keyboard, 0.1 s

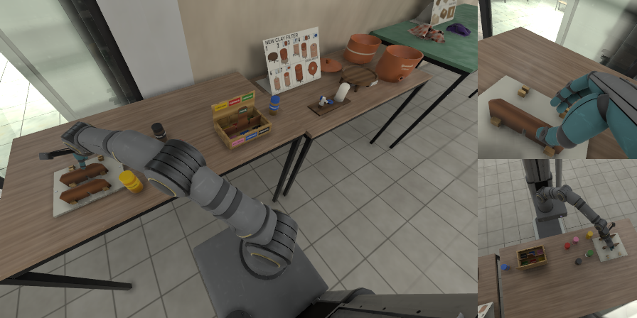R -529 499 364, -38 90 -22, -51 0 86, 33, tips 13 17 104, 17 62 105, 4 62 105. Base. Camera 595, 0 80 60, 100 0 0

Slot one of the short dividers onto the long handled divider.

> f8 x10
